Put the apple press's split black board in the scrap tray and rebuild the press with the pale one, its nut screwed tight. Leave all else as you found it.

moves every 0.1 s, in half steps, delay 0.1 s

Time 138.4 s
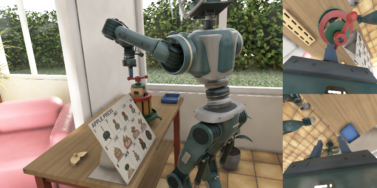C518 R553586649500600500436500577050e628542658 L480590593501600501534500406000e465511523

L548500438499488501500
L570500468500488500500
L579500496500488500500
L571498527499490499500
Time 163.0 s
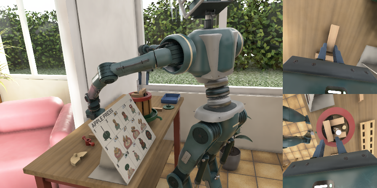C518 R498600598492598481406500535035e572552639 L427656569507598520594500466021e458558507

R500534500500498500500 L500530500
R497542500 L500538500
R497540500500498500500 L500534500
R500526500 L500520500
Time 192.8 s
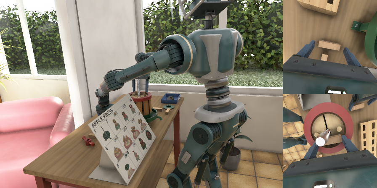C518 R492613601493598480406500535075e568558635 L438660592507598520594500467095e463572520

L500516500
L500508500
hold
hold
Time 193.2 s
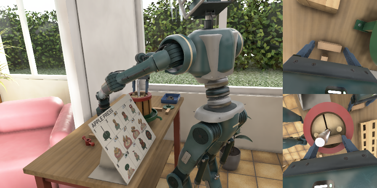C518 R492613601493598480406500535075e568558635 L438662592507598520594500467095e464573521

R500504500500500500515 L500500500500500500460
L500500500500500500460
L500500500500500500460
L500498500500500500460
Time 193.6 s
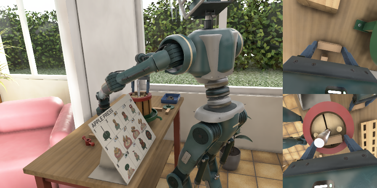C518 R492614601493598481406500535090e568558635 L438662592507598520594500467076e464573521

L500498500500500500490
L500500500500500500490
R500496500 L500498500500500500490
R501482501 L500484500
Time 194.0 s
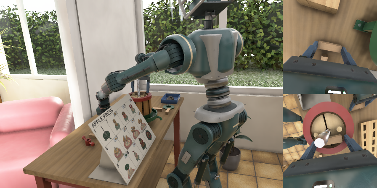C518 R492614601493598480406500535090e568558635 L438662592507598520594500467075e464573521

R506466503500500500460 L500464500
R524462518500500500460 L503438500
R547468535500500500460 L507418501
R570482551500500500462 L517406503
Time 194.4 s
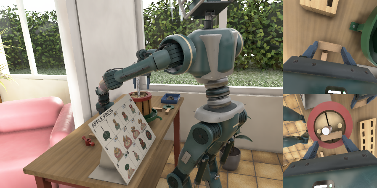C518 R497606605492598481406500535068e573555640 L439650592506598520594501467075e461567516

R583498561 L525400502
R587518565 L531394502
R583534564 L533394504e488450480
R576554560 L537398502
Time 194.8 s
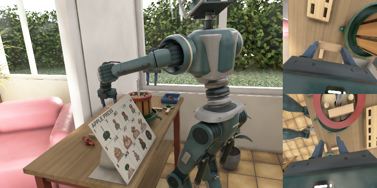C518 R516609619492598481406500535039e593557651 L445627592506598520594501467075e457556510

R566570555 L544404501
R557582550 L564418498
R549590544 L583436497
R545592543 L596464493
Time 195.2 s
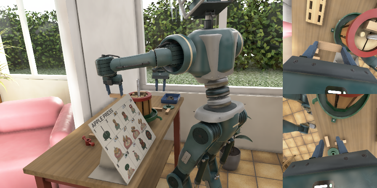C518 R529627630493598480406500535039e607564654 L459608592506598520594501467075e457549506

R545592543 L603486491
R545590543 L606498491
R543586539 L600504491
R532566531 L576506493
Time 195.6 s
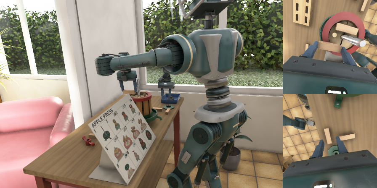C518 R538647639493598480406500535039e615571652 L481607590507598520594500467075e457549507

R520542519 L549504495
R510520510 L523502497e500494508
L506500500500500500500
hold
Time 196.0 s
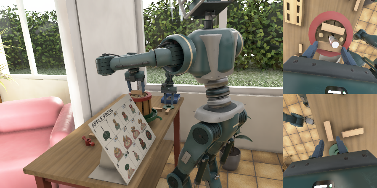C518 R541652641493598480406500535039e617573652 L488607589507598520594500467075e457549508

hold
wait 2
R500512500 L500514500
R500526500 L500526500
R499538499 L501528501
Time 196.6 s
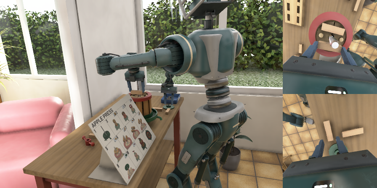C518 R541654642493598480406500535039e616575651 L488609589507598520594500466075e457550509

R500544500 L500524503
R500540500 L499516501
R500532500501498501500 L500508500
R499518501 L500504500
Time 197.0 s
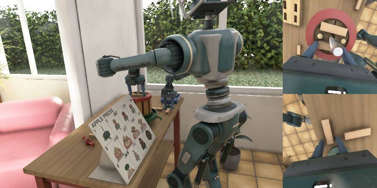C518 R541663641493598480406500534039e614578649 L488613589507598520594500466075e457552509

hold
hold
R500500500500500500460 L500504500500500500515
hold
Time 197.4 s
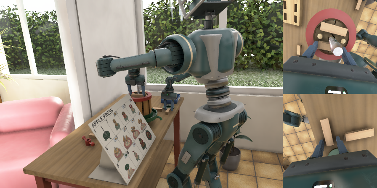C518 R541664642492598480406499534039e614579649 L488613589507598520594500466076e457552509

hold
hold
hold
hold
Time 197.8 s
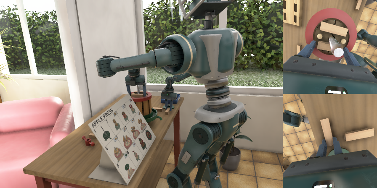C518 R541664642492598480406499534021e614579649 L488614589507598520594500466090e457552509

R500498500 L500496500
R500484500 L500482500
R499464499 L493466499500500500460
R496440496 L469462492500500500460
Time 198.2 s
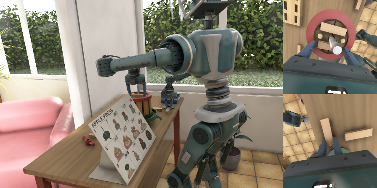C518 R541660642492598481406499534021e615577650 L487610589507598520594500466088e457550508

R488422489 L443470484500500500460
R477412478 L416484477500500500462
R465410467e476460513 L401498473
R460408461499500499500 L395514471
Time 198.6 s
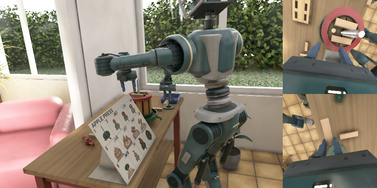C518 R536642637492598481406499534021e614569653 L471606585507598520594500466052e457548500

R460408461 L398528471
R458408463 L406548470
R458408463 L416566472
R457408461 L429580473
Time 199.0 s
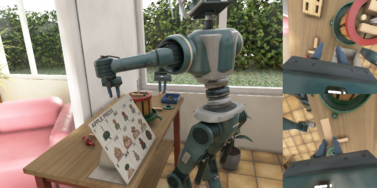C518 R527621629493598481406500534021e605562654 L450616579507598520594500466041e458551494

R454412458 L439590474e501520504
R446420456 L443594475
R437434453 L444594477
R426460447 L449594475500500500500
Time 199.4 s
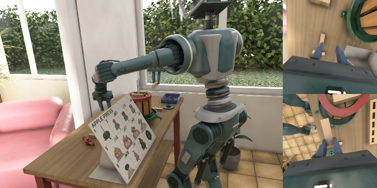C518 R516604619493598481406500534021e592554651 L436636573507598520594500466041e458557496

R421488443 L450588477
R431502430500502500500 L462566485
R448506422 L476542491
R468504435 L489518495
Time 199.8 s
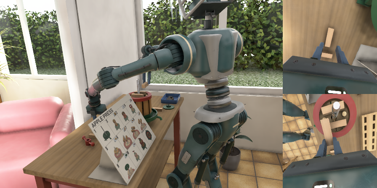C518 R501603604494598481406501535021e575553642 L428651569507598520594500466041e459564501

R482502455
R493502479
L500500500
R500500500
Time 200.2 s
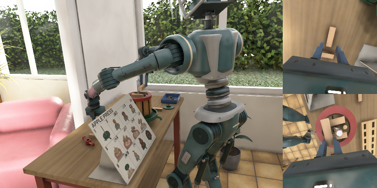C518 R498603598493598481406500535021e572553639 L427652569507598520594500466041e459564501

hold
R500502500 L500502500
R500512500 L500512500
R499524501 L501524501
R500530503 L500538500
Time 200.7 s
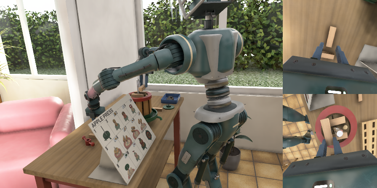C518 R498606598493598481406500535021e572555639 L427655569507598520594500466041e460565502

R501528501 L499544501
R500518500 L499540501
L500530500
R500502500 L499518499
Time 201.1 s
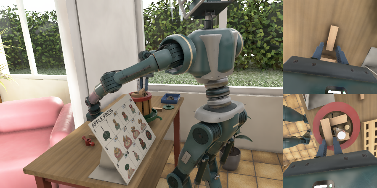C518 R498610598493598481406500535021e572557639 L427663569507598520594500466041e461570506

hold
hold
R500500500500500500515 L500500500500500500460
L500500500
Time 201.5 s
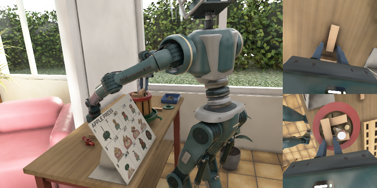C518 R498610598493598481406500535026e572557639 L427664569507598520594500466036e461571507

hold
hold
hold
hold
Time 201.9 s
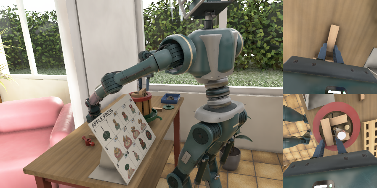C518 R498610598493598481406500535036e572557639 L427664569507598520594500466021e461571507

R500498500 L500496500
R501484501 L500482500
R503468506500500500540 L500464500
R509462525500500500540 L506440503
R518468551500500500540 L516420507
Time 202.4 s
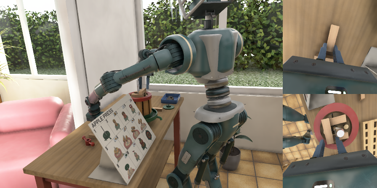C518 R499605600493598481406500535042e573554640 L427658569507598520594500466021e460566503

R528482577500500500540 L531408514
R535498593499500501538 L544404518
R537518597 L550404520e493452479
R538538593 L550404523e494456486
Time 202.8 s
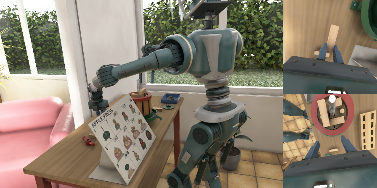C518 R505603617492598480406500535078e584553648 L435638572507598520594501466021e458556496

R534560580501500499500 L550404523e497468489
R529578567 L553404523
R528588555 L556408520
R526594548 L563412519
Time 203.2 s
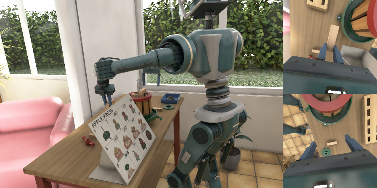C518 R512617634493598480406500535094e592560650 L446617577507598520594500466021e458549493

R523598542 L575426514
R522598541 L589446506
R523596539 L598472500
R522590538 L598494503
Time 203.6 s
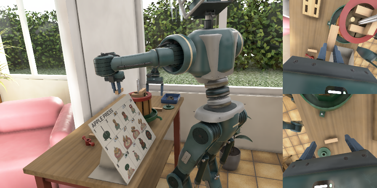C518 R518638643493598480406500535094e595569649 L464602579507598520594500466021e458546493

R515568528 L581506531e494498547
R509542517 L559506560500500500500
R504520510 L535504562
L521502545
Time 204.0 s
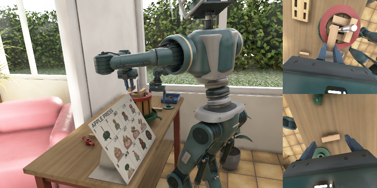C518 R521652648493598480406500535094e595574647 L480603588507598520594500466021e456547506

L509500522
L502500507500500500500
hold
hold
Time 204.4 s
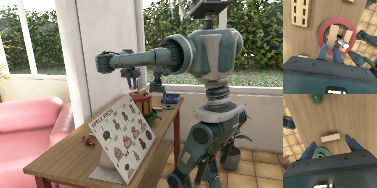C518 R521652648493598480406500535094e595574647 L482603592507598520594500467021e456547509

R500512500 L500512500
R500524500 L500526500
R500536500 L499530501
R500542500 L499528501
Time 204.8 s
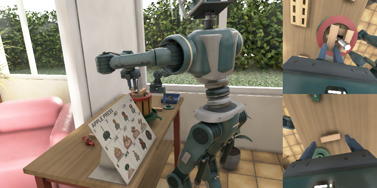C518 R521655649493598480406500535094e594576645 L482607592507598519594500466021e457549509

R500538500 L499518499
R500528500
R499516501 L500504500
R500508500
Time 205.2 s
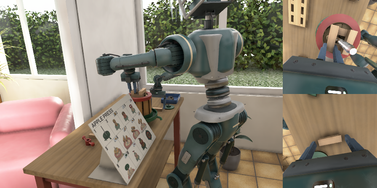C518 R521663649493598480406500535094e592579642 L482609592507598520594500466021e457550509

hold
hold
R500500500500500500460 L500504500500500500515
R500500500500500500460
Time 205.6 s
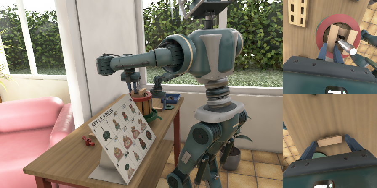C518 R521663648493598480406500535094e592579642 L482609592507598520594500466022e457550509

R500500500500500500460
R501500501500500500460
R501500501500500500490
R500500500500500500490
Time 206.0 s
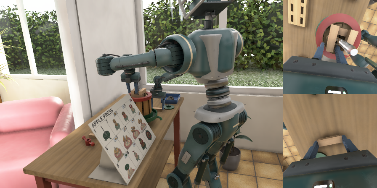C518 R521663649493598480406500535075e592579642 L482610592507598520594500466036e457550509

R499496499500500500490 L500496500
R499484499 L499484499
R500466500 L496470496500500500540
R497442497 L479464488500500500540
